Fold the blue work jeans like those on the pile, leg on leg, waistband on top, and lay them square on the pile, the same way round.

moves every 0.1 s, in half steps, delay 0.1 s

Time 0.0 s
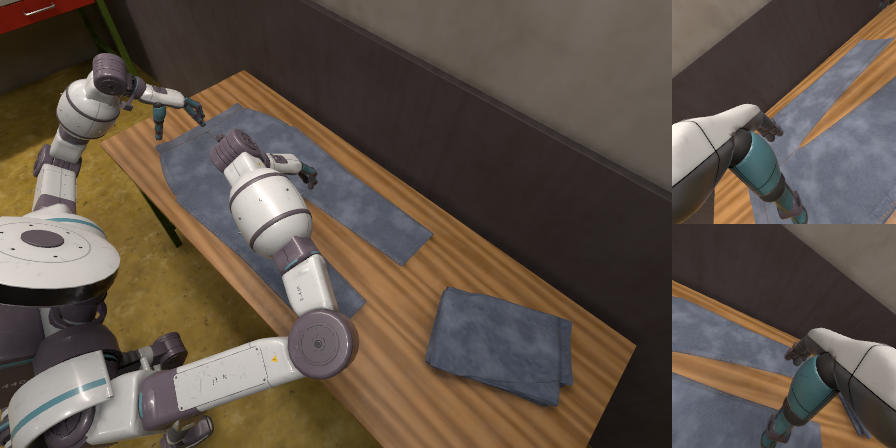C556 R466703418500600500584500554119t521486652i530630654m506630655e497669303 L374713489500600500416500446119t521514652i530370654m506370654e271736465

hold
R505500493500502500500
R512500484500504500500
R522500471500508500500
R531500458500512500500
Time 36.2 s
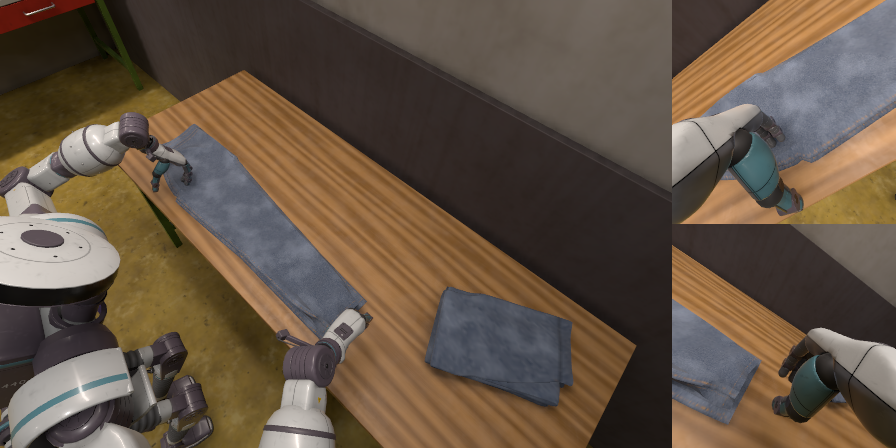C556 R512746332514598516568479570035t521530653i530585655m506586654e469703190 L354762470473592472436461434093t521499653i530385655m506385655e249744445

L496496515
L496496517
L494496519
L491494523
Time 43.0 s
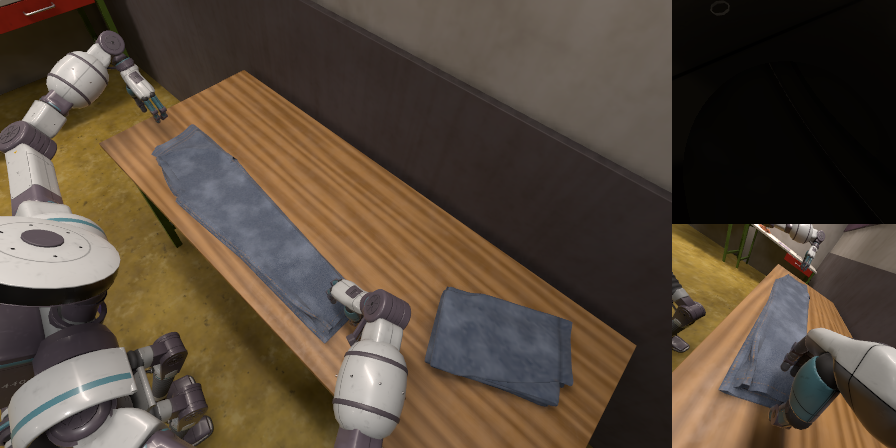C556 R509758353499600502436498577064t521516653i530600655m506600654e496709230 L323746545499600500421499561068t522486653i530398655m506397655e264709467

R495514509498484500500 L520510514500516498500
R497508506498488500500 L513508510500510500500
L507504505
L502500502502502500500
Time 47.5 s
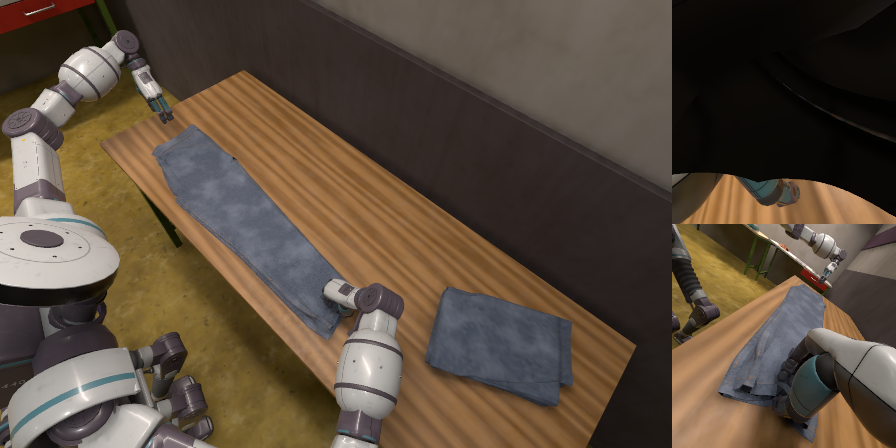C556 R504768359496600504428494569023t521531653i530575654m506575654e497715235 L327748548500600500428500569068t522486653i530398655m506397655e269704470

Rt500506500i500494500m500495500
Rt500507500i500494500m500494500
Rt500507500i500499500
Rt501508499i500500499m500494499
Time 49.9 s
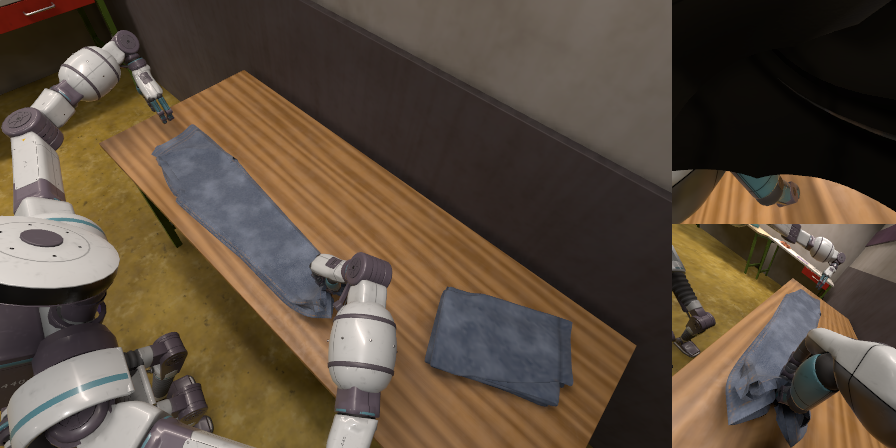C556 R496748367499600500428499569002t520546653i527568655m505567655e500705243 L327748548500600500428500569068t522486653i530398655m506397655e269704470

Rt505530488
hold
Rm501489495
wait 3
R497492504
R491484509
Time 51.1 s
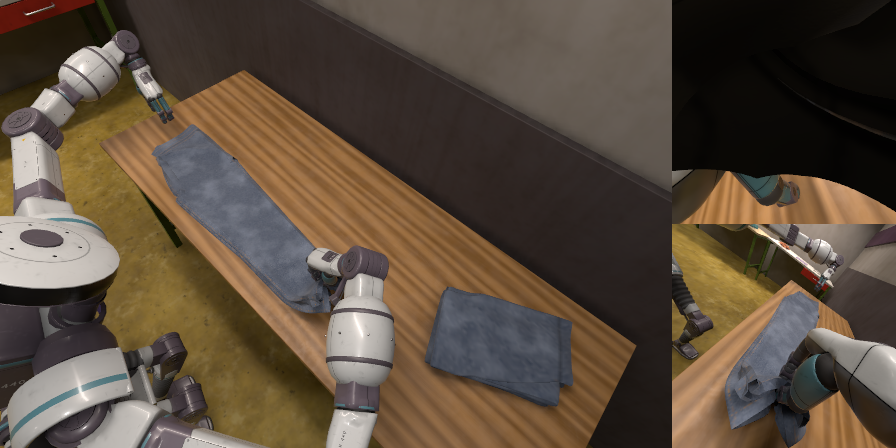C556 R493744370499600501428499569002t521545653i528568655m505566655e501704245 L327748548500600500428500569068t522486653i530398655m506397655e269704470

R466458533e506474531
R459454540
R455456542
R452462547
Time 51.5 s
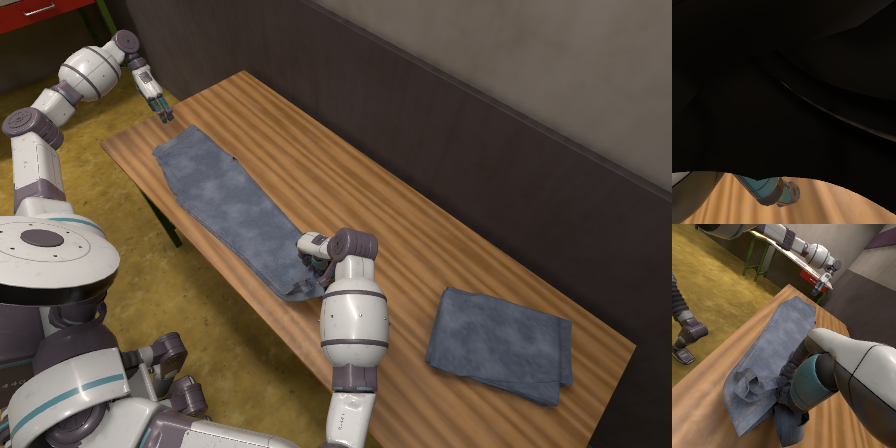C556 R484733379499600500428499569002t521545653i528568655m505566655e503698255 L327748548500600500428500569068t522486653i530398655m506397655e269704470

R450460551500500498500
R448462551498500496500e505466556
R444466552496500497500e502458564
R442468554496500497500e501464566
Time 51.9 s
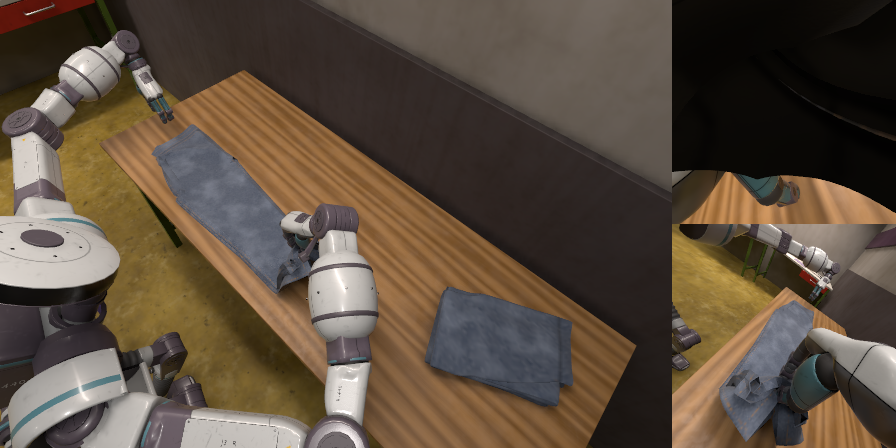C556 R473725389501600498428502569002t521545653i528568655m505566655e504691268 L327748548500600500428500569068t522486653i530398655m506397655e269705470

R441470556498500496500e499468567
R443478556498500496500e495470573
R443482558497500494500e493466569
R441490556497500494500
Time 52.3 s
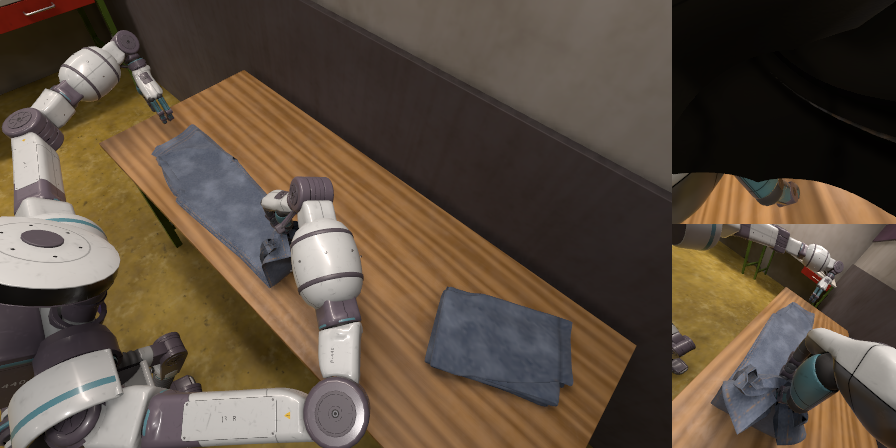C556 R461720401504600495428506569002t521545653i528568655m505566655e503683283 L327748548500600500428500569068t522486653i530398655m506397655e269704470

R439498556495500495500
R439504558495500495500e484476579
R439512558495500493500e480476581
R441516558495500493500e476476582
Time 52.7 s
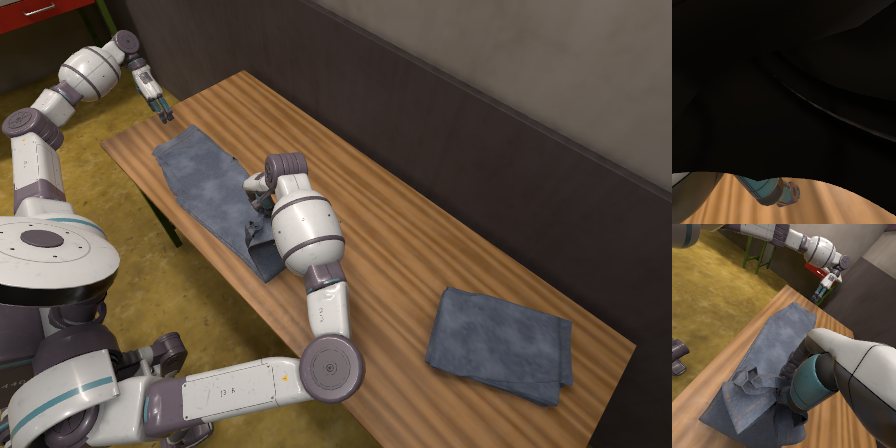C556 R449720412508599492428512569002t521545653i528568655m505566655e501680296 L327748548500600500428500569068t522486653i530398655m506397655e269704470

R441518556495500495500e474480580
R442522554495500493500e473484574
R442526554495500493500e470486577
R444530552493500493500e466486577
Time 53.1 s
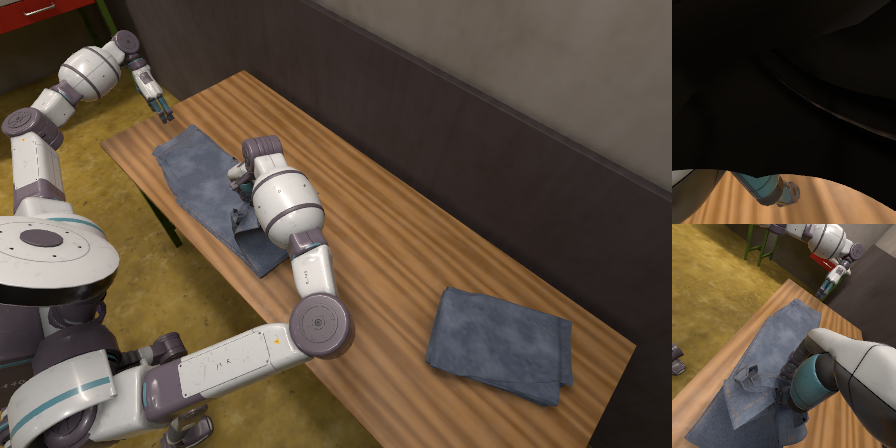C556 R437724425513598487429519568002t521545653i528568654m505566655e495675314 L327748548500600500428500569068t522486653i530398655m506397655e269704470

R448536549493500491500
R450546549493500491500
R450552547493500491500
R453556544493500491500e459504570
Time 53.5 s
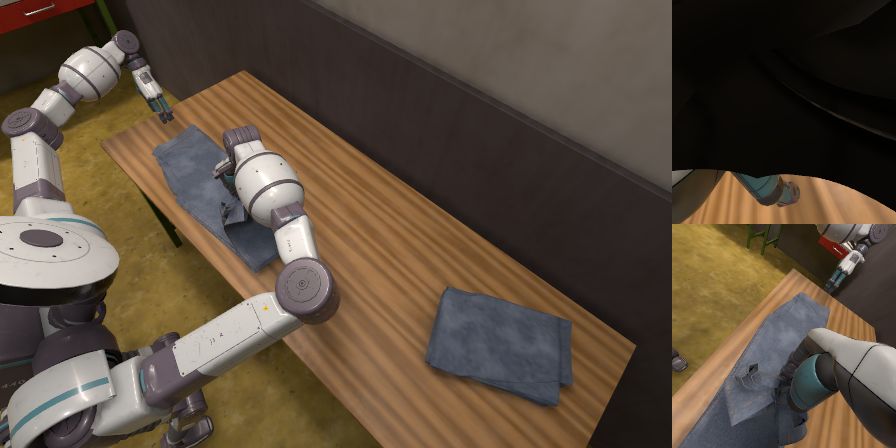C556 R424733437520596480431529566001t521545653i528568654m505566655e485675336 L327748548500600500428500569068t522486653i530398655m506397655e269704470

R458556538495500491500e460504564
R466552533495500493500e465510555
R471548526495500495500
R477548521495500495500e477532539
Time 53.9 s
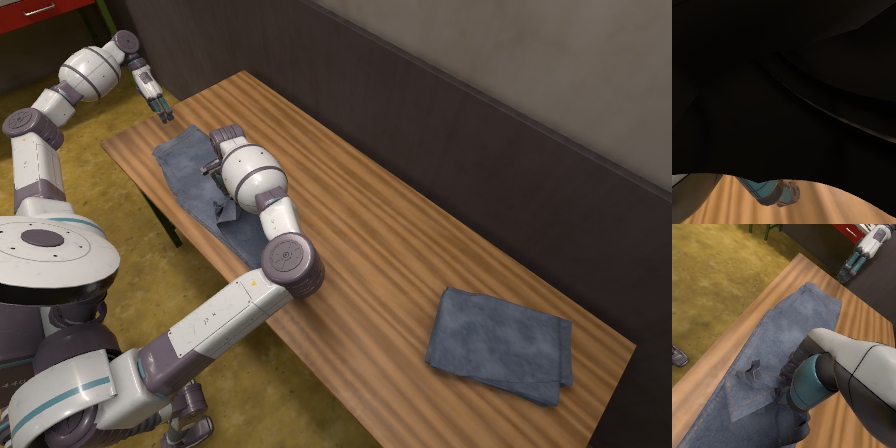C556 R416745445526593474433536565001t521545653i528568654m505565655e477677348 L327748548500600500428500569068t522486653i530398655m506397655e269704470

R482542518497500494500e486548532
R484536514498500496500e491554525
R489526509498500496500e492546519
R491520505e494536515
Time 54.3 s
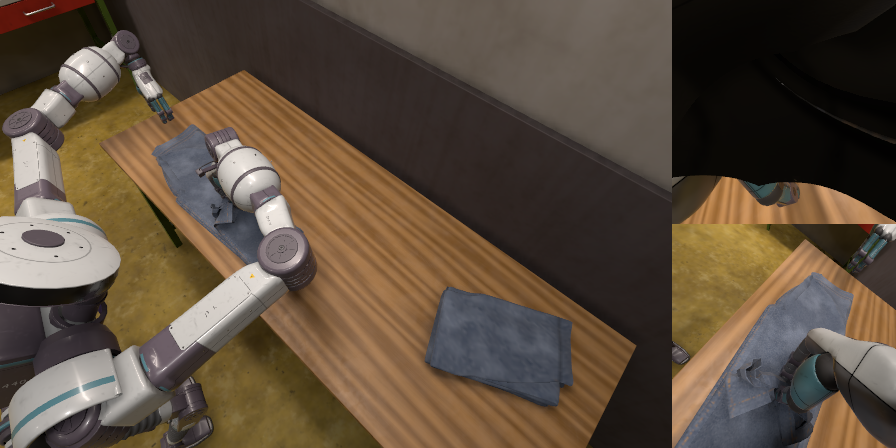C556 R412754448529591471434540564001t521545653i528567654m505565654e475687354 L327748548500600500428500569068t522486653i530398655m506397655e269704470

R494510503e497516506
R498504502500500498500e498504502
hold
hold
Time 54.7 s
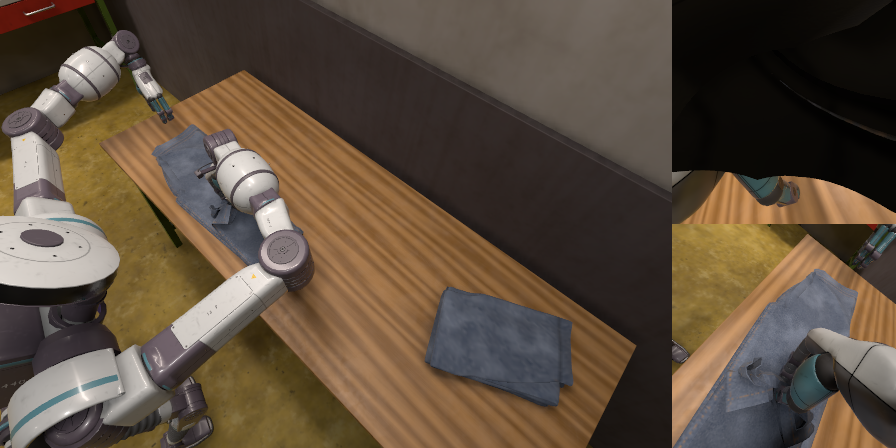C556 R411756449530591471435542563001t521545653i528567654m505565654e474690355 L327748548500600500428500569068t522486653i530398655m506397655e269705470

hold
hold
hold
hold
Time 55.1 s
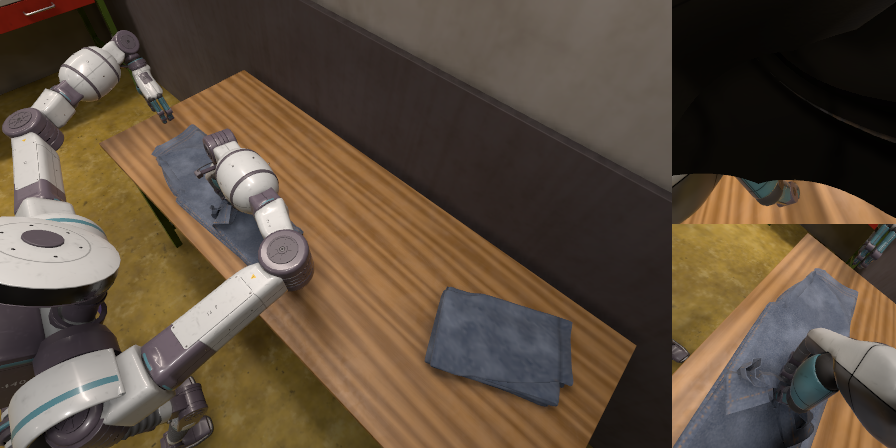C556 R411756449530591471435542563001t521545653i528567654m505565654e474690355 L327748548500600500428500569068t522486653i530398655m506397655e269705470

hold
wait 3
R500500500
R496504502
R493512507502500502500
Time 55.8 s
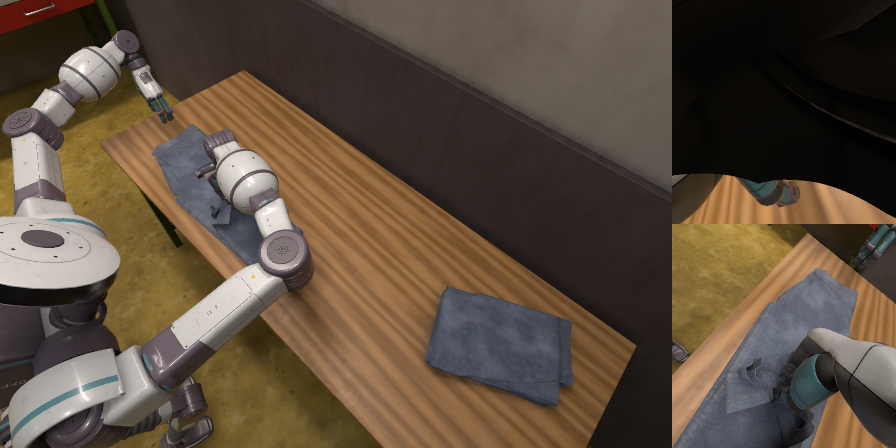C556 R411756449530591471435542563001t521545653i528567654m505565654e474690356 L327748548500600500428500569068t522486653i530398655m506397655e269705470

R489516509502500504500
R489518511504500503500
R489520511505500505500
R489520509505500505500
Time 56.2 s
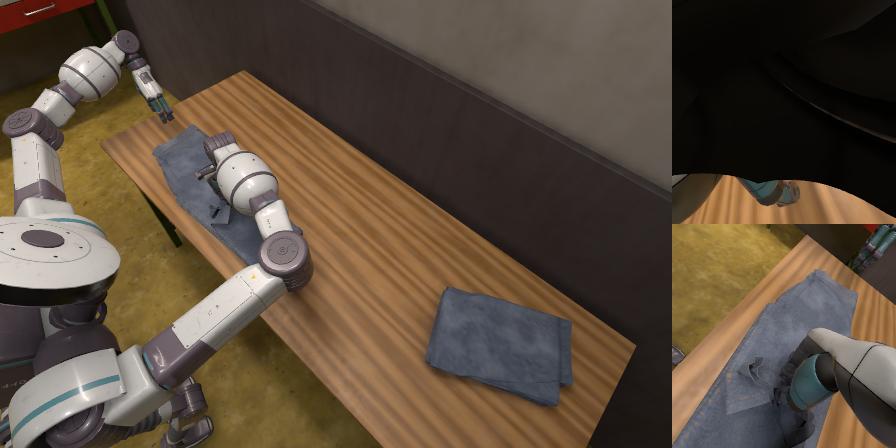C556 R409760451528592473434539564001t521545653i528568654m505565654e474694356 L327748548500600500428500569068t522486653i530398655m506397655e269705470

R491516509507500505500
R493512507
R496508502502500504500
hold
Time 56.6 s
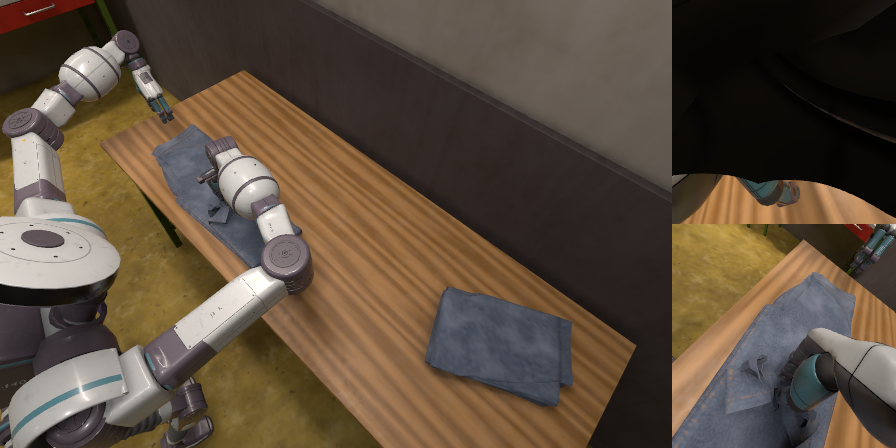C556 R408763453525594476433535565001t521545653i528568654m505565655e474697356 L327748548500600500428500569068t522486653i530398655m506397655e269705470

hold
hold
R498498502502500502500t504529488i501481492m501491495
R497498504504500503500t502515494i501494497m501502498
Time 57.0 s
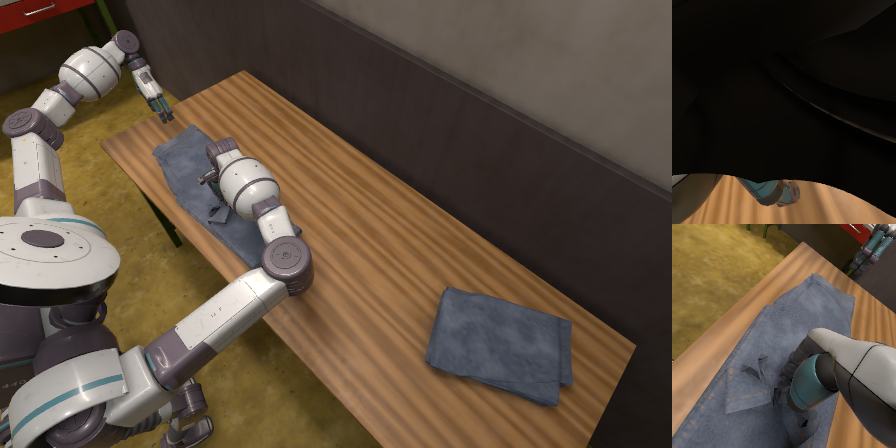C556 R407763453523595477432533566001t521545653i529567654m505565654e475698356 L327748548500600500428500569068t522486653i530398655m506397655e269705470

R495500505505500505500t500491499i500514500m500513499
R495500505505500505500t499479500i498519500m500527501
R497498504507500505500t500475501i499521500m500524501
R496498502507500505500t500483501i500516500
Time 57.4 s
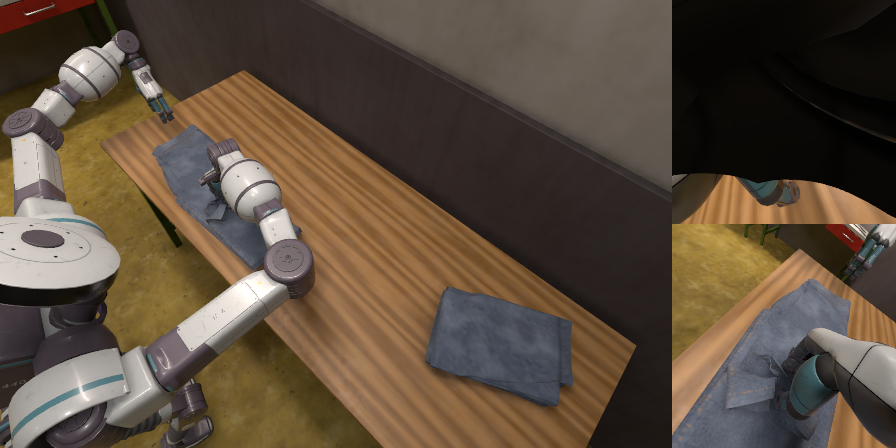C556 R406763454520596481431527567039t521528653i529586655m506589655e476700354 L327748548500600500428500569068t522486653i530398655m506397655e269705470

R496500502505500505500t500494500i500508500m500504499
R497500504505500505500e505504493
R497500504505500505500t500501500m500499500
R495498505505500505500i500499500
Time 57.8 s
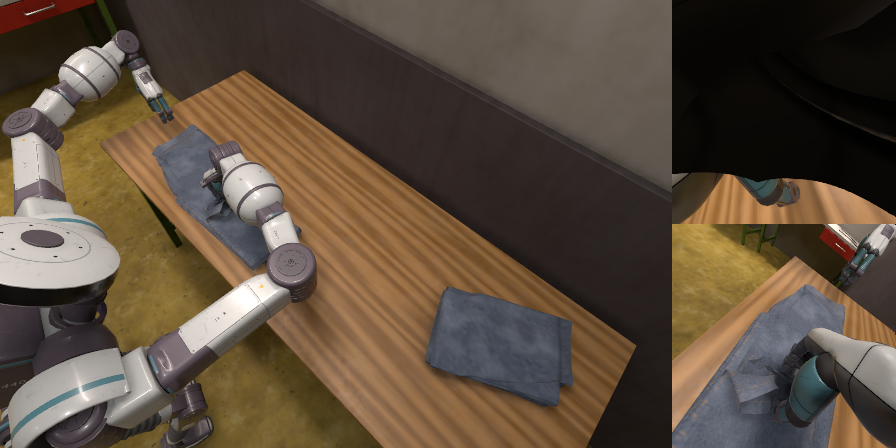C556 R405763455516598485430522568051t521522653i529594654m506593654e477701353 L327748548500600500428500569068t522486653i530398655m506397655e269704470

R495500505505500505500
R497500504505500505500
R496500502505500505500
R496500502507500505500
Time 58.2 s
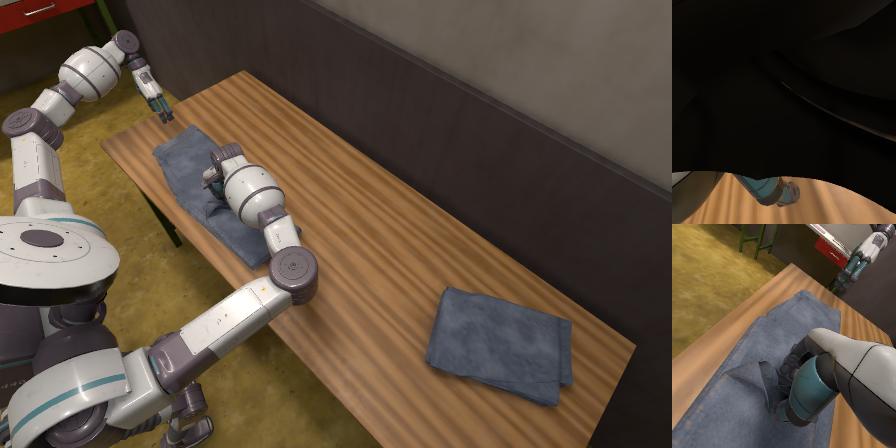C556 R404763456512598488429517568050t521523653i529593654m506593654e478703352 L327748548500600500428500569068t522486653i530398655m506397655e269704470

R496500502507500505500
R497500504505500505500
R497498504505500505500
R497498504505500505500
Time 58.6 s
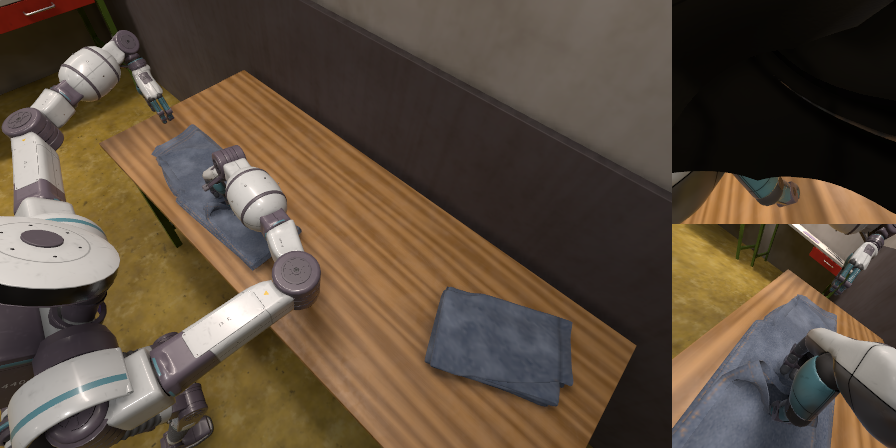C556 R403763457508599492429511569050t521523653i529593654m506593654e479706350 L327748548500600500428500569068t522486653i530398655m506397655e269704470

hold
hold
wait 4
R495500505
R487500512502500502500
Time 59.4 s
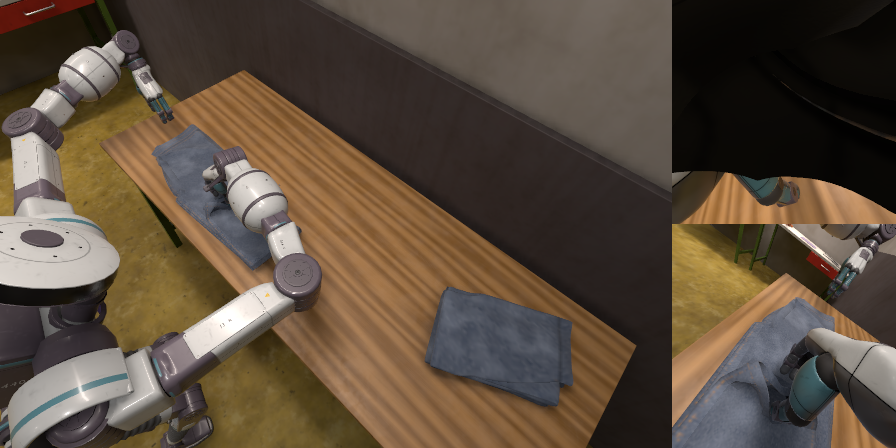C556 R402763458506600493428509569050t521523653i529593654m506593654e480707350 L327748548500600500428500569068t522486653i530398655m506397655e269704470

R482500516504500503500
R478498519504500503500e488502516
R479496521504500503500e488500516
R479492521504500503500e489502511
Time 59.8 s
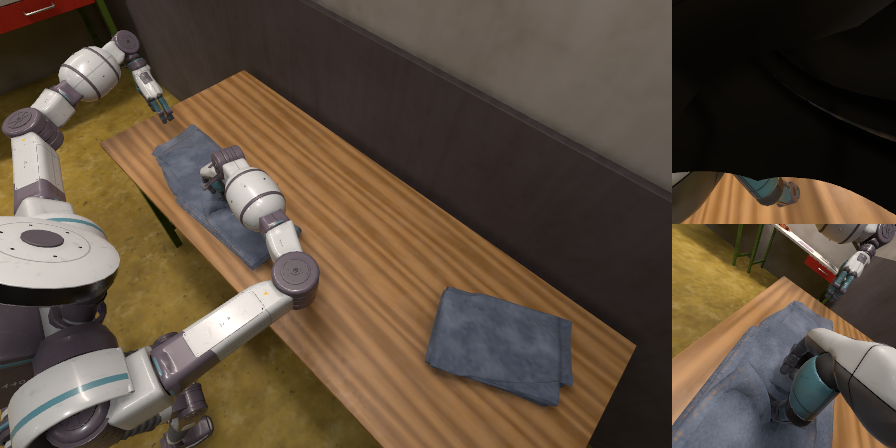C556 R399763461504600496428506569050t521523653i529593654m506593654e478708352 L327748548500600500428500569068t522486653i530398655m506397655e269704470

R480482519505500505500e491502509
R482472516505500505500e491496511
R489468511504500503500e497494504
R495466507504500503500e500490500
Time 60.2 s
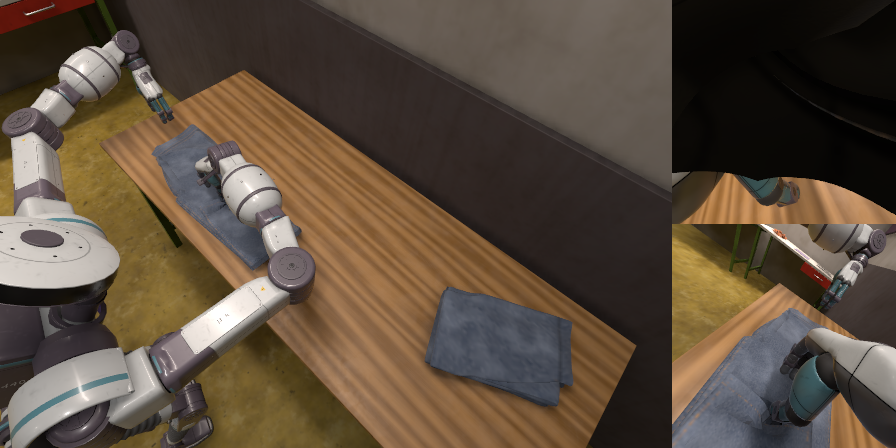C556 R394758466501600499428501570050t521523653i529593654m506593654e475708355 L327748548500600500428500569068t522486653i530398655m506397655e269705470

R498466502
R502468498
R503468496e504464498
R507468493e507446491
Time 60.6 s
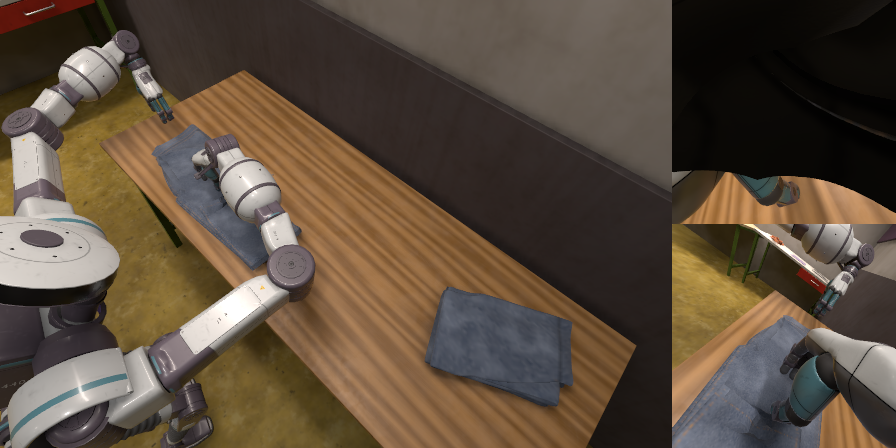C556 R394751466500600501428499570050t521523653i529593654m506593654e476703355 L327748548500600500428500569068t522486653i530398655m506397655e269704470

R507474493e505458493
R507482493e505482493
Re503494496
hold
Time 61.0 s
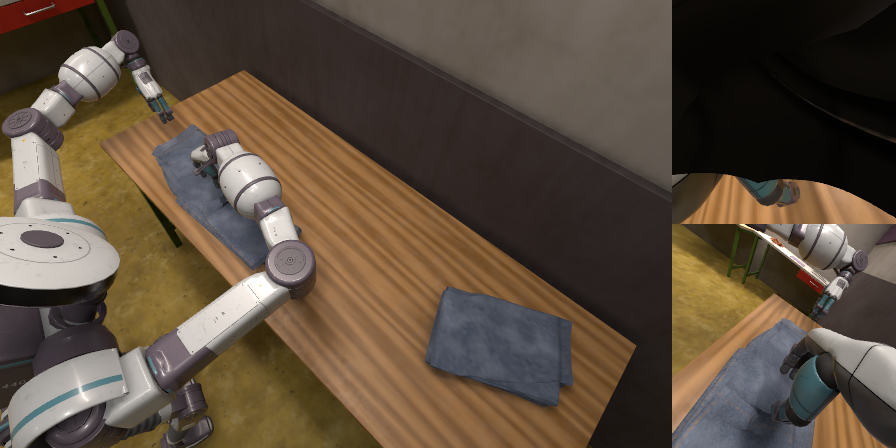C556 R395746464500600501428499570050t521523653i529593654m506593654e477697353 L327748548500600500428500569068t522486653i530398655m506397655e269704470

R500500500
hold
hold
R509496493 L502500498
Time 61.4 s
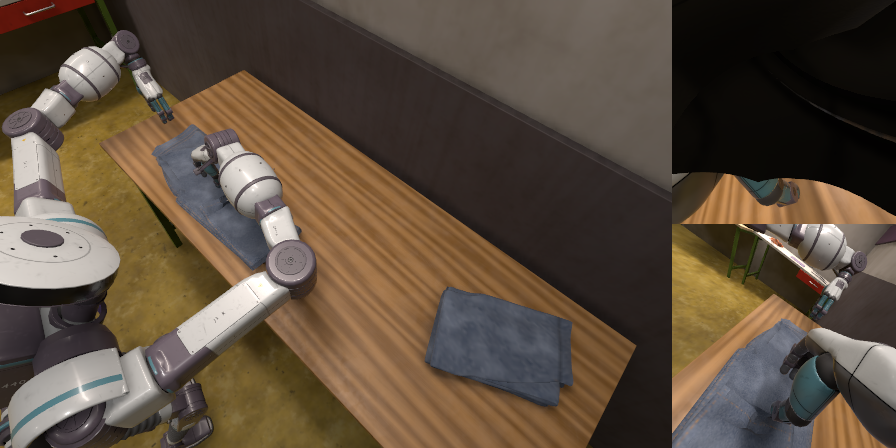C556 R395746464500600501428499570050t521523653i529593654m506593654e477697353 L327748548500600500428500569068t522486653i530398655m506397655e269704470

R518492484 L503502496
R529488472 L507502493
R538486463 L509502491
R548482453 L511504489
